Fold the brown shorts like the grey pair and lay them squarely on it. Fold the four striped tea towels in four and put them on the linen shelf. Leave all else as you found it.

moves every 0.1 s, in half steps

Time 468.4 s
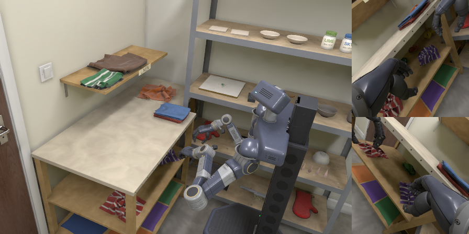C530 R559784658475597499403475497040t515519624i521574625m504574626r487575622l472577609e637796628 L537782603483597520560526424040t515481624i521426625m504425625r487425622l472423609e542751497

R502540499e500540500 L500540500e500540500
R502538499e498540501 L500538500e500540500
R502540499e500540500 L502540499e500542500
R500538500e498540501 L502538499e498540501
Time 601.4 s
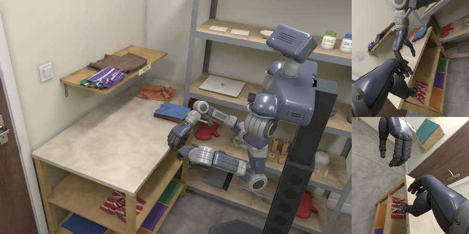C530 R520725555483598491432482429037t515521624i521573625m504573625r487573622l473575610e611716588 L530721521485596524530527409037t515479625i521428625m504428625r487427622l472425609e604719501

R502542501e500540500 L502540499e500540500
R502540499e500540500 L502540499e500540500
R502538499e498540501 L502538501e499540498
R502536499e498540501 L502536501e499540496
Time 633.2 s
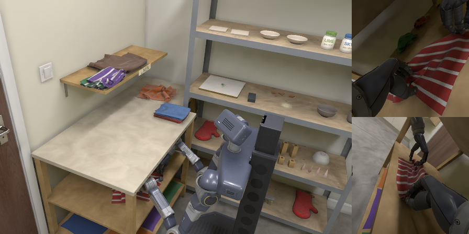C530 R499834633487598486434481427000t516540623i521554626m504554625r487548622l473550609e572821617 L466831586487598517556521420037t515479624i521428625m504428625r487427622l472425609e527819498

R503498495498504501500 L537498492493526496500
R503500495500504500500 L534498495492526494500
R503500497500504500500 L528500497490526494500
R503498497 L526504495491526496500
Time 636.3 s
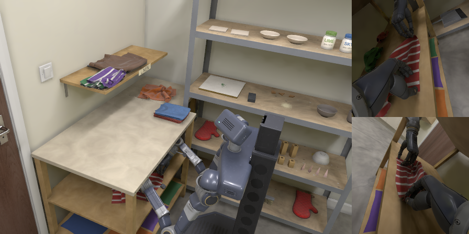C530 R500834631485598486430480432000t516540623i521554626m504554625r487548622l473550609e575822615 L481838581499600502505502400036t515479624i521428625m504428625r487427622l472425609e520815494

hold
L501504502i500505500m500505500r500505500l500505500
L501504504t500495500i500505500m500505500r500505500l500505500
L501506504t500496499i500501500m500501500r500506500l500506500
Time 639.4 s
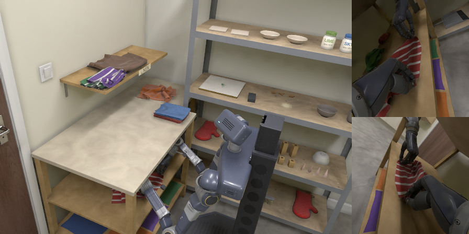C530 R500834631485598486430480432000t516540623i521554626m504554625r487548622l473550609e575822615 L481838582499600506506506400000t516459622i521444625m504446624r487448622l473446609e521816494

R501498498501502502500 L501500498500502500500r500501500l500501500
R503498497503502503500 L503492497501502504500t501494498i500506498m500501500
R507496494507502502500 L505482495504500507500r500502500l500502500
R512494489509504504500 L508474492505500511500m500501500
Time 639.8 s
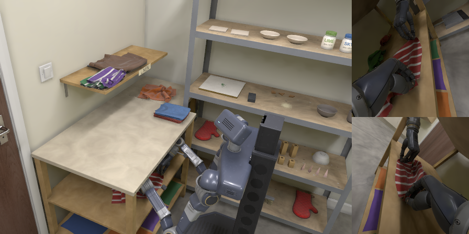C530 R501833631483598489429481432000t516540623i521554626m504554625r487548622l473550609e577823614 L482836582496600508505508400000t516459623i521444625m504447624r487450622l472448609e522816494

R514492484512506507500 L513472486505500513500m500501500
R520490480514506507500 L516476481504500514500
R524490475514508507500 L519482478504500515500t500494498i499507498
R527490470512508507500 L522486474504500515500
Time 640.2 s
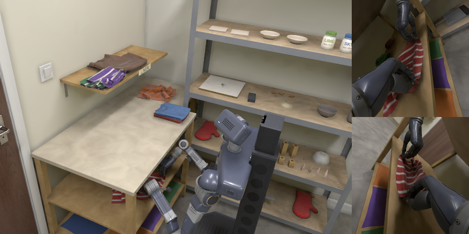C530 R505832626478598501426484435000t515540623i521554626m504554625r487548622l473550609e585825610 L485831578484598511504512401000t516459623i521445625m504447624r487450622l473448609e530819492

R527490470512506505500 L522488472504500514500
R522490474509506504500 L519494477503500510500m500501500e548516500
R514492482505504503500 L512498484502500506500t501493498e533510500
Ll500501500
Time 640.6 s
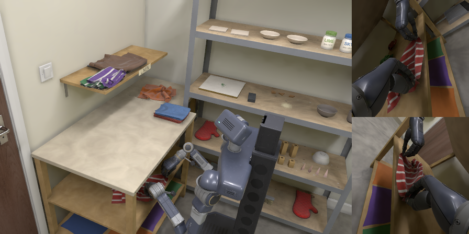C530 R509830622475597507424485436000t515540623i521554626m504554625r487548622l473550609e593827606 L488830573478597513503514401000t516459623i521445625m504448624r487450622l473448609e541823492

R502500499 Lr500501500
L502500499498500501500t501492498i500507498
Lm500501500
Li499508497
Lr500501500l500501500
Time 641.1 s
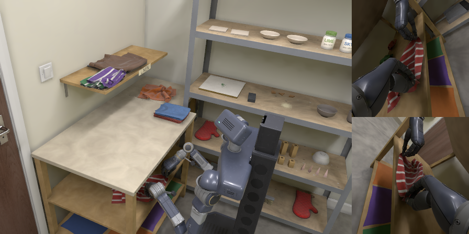C530 R509830622475597507424485436000t515540623i521554626m504554625r487548622l473550609e593826606 L488830573478597513503514401000t516458623i522445626m504449624r487451622l472449609e541823492

R502498499501500502500 Lt500492497i499509497m500501499
B495500500
Lr500501500l500501500 B483500500
Lm500501500 B468499500
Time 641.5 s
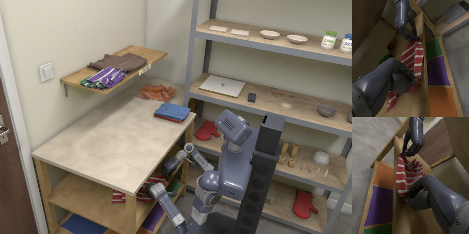C530 R511830621475597507424485436000t515540623i521554626m504554625r487548622l473550609e596827605 L490830572478597512503513401000t515458623i521445626m504450624r487452622l472450609e544823491

B455498501
B448498501
B447499500
B453499500
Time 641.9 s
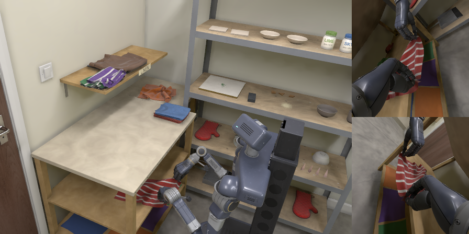C530 R532829612475596507425485436000t515540623i521554626m504554625r487548622l473550609e616827597 L511830564477597513503514401000t515458623i521445626m504450624r487453622l472451609e564823483

R498502501 B464499500
B479499500
hold
hold
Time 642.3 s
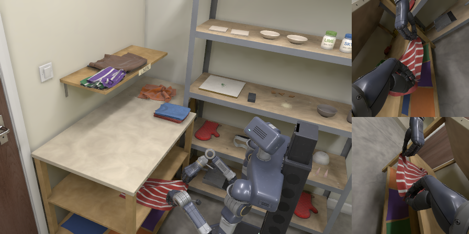C530 R542829608474596507425485436000t515540623i521554626m504554625r487548622l473550609e626827593 L521830560477597513503514401000t515458623i521445626m504450624r487453622l472451609e574823479

hold
hold
hold
hold
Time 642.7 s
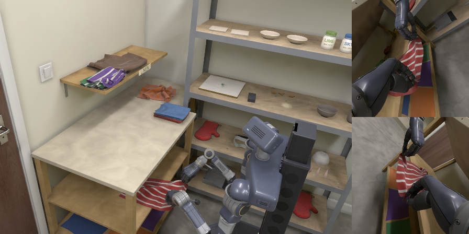C530 R541830609475596507425485436000t515540623i521554626m504554625r487548622l473550609e625827593 L520830560478597513503514401000t515458623i521445626m504450624r487453622l472451609e573823479

hold
hold
R502498499 L502498499
R502494499 L502494499
R500486500e500488500 L500486500e500488500
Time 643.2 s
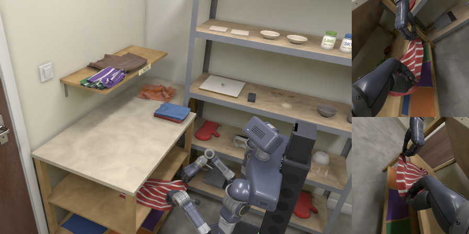C530 R541829609475597507425485436000t515540623i521554626m504554625r487548622l473550609e625827593 L521829560478597513503514401000t515458623i521445626m504450624r487453622l472451609e573823479

R500480500e500478500 L500480500e502478499
R502474499e502472499 L502476499e502472499
R502470499e500468500 L502470499e500470500
R500462500e500464500 L500462500e500464500
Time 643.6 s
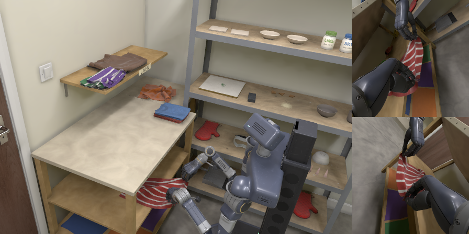C530 R541824609475597507425485436000t515540623i521554626m504554625r487548622l473550609e626821593 L521824560478597513503514401000t515458623i521445626m504450624r487453622l472451609e573817479

R500458500e498460501 L500456500e498460499
R502452499e496458501 L502452499e493456498
R502450499e494458502 L502450499e491456498
R502452499e496458501 L502452499e494458500
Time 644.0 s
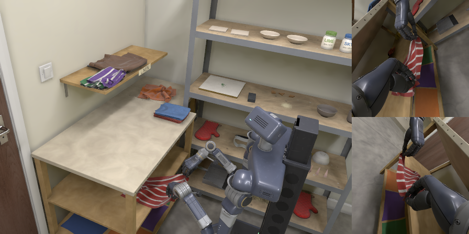C530 R541813609475596507425485436000t515540623i521554626m504554625r487548622l473550609e625812593 L521814560478597513503514401000t515458623i521445626m504450624r487453622l472451609e572808479

R502456499e498460501 L502456499e498458499
R500458500e498460501 L502458499e500460500
R500460500e500460500 L500460500e500460500
R502460499e500460500 L500460500e500460500
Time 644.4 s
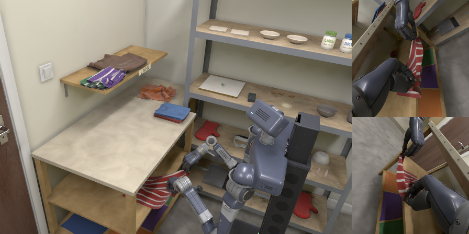C530 R541804609475596507425485436000t515540623i521554626m504554625r487548622l473550609e624803593 L521804560478597513503514401000t515458623i521445626m504450624r487453622l472451609e572799479

R502462499e502460499 L502462499e502460499
R502460499e500460500 L502460499e500460500
R502460499e500460500 L502460499e500460500
R502458499e498460501 L502458499e498460499
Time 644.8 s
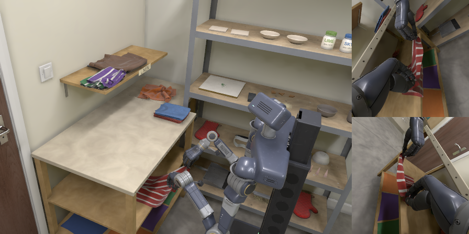C530 R541795609475596507425485436000t515540623i521554626m504554625r487548622l473550609e625794593 L521795560478597513503514401000t515458623i521445626m504450624r487453622l472451609e572790479

R502458499e498460501 L500458500e498460501
R500460500e500460500 L500460500e500460500
R500458500e499460502 L502458499e500458500
R502458499e500460500 L502458499e500460500
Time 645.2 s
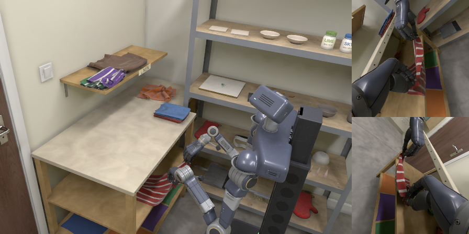C530 R541786609475597507425485436000t515540623i521554626m504554625r487548622l473550609e624785594 L521786560478597513503514401000t515458623i521445626m504450624r487453622l472451609e572781479

R502458499e500460500 L502460499e500460500
R502460499e500460500 L502460499e500460500
R502462499e500460500 L502460499e500460500
R502462499e500460500 L502460499e500460500
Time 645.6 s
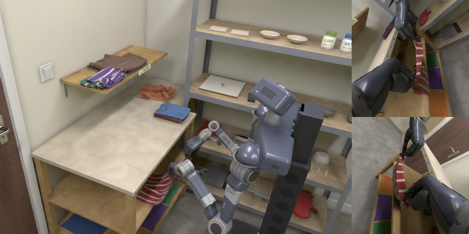C530 R541777609475597507425485436000t515540623i521554626m504554625r487548622l473550609e625776593 L521777560478597513503514401000t515458623i521445626m504450624r487453622l472451609e572772479

R502458499e498460501 L502458499e498458499
R502456499e498460501 L502458499e498458499
R502460499e500460500 L500460500e500460500
R500458500e498460501 L500458500e498460501
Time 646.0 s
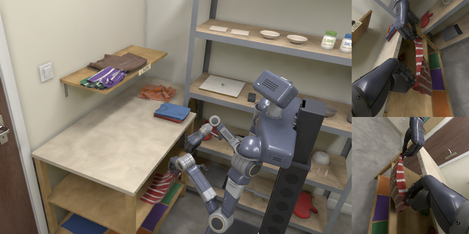C530 R541768609475596507425485436000t515540623i521554626m504554625r487548622l473550609e625767593 L520768560478597513503514401000t515458623i521445626m504450624r487453622l472451609e572763479

R500458500e498460501 L502458499e500460500
R502458499e498460501 L502458499e499460498
R502460499e500460500 L502460499e500460500
R502460499e500460500 L502460499e500460500
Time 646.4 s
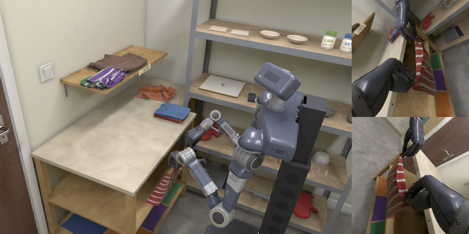C530 R541759609475596507425485436000t515540623i521554626m504554625r487548622l473550609e624758593 L521759560478597513503514401000t515458623i521445626m504450624r487453622l472451609e572754479

R502460499e500460500 L502460499e500460500
R502458499e500460500 L502458499e498460499
R502460499e500460500 L502460499e500460500
R502458499e498460501 L502458499e500460500
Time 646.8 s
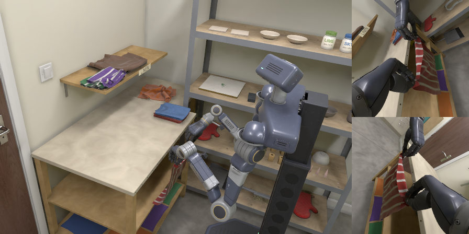C530 R541751609475596507425485436000t515540623i521554626m504554625r487548622l473550609e625749593 L521751560478597513503514401000t515458623i521445626m504450624r487453622l472451609e572745479

R502460499e500460500 L501460498e500460500
R502458499e498460501 L502458499e498460499
R502460499e500460500 L502460499e500460500
R502460499e500460500 L502460499e500460500
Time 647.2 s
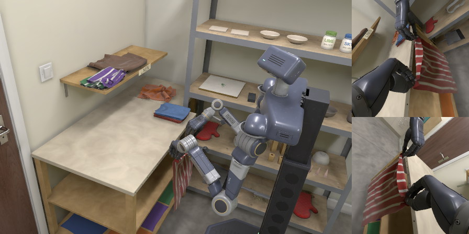C530 R541742609475596507425485436000t515540623i521554626m504554625r487548622l473550609e625740593 L521742560478597513503514401000t515458623i521445626m504450624r487453622l472451609e572736479

R502460499e500460500 L502460499e500460500
R502462499e500460500 L502462499e500460500
R502466499e502460499 L502466499e504462501
R502470499e506460498 L502470499e509464502
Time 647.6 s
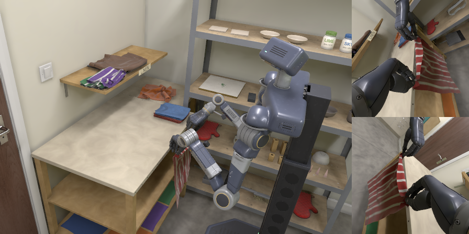C530 R541734609475597507425485436000t515540623i521554626m504554625r487548622l473550609e625731593 L520734560478597513503514401000t515458623i521445626m504450624r487453622l472451609e573728479

R502476499e504470499 L502476499e507472502
R502484499e500482500 L502484499e500482500
R502490499e498492501 L502490499e498490499
hold
